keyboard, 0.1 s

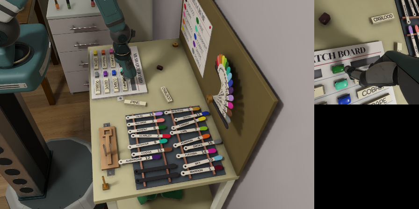R -136 793 873, -44 80 42, 58 60 -55, 0, tips 63 42 114, 20 42 119, 5 40 64. Base. Camera 1633, 1 75 67, 100 -2 0

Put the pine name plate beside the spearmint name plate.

> d10 s24 q7
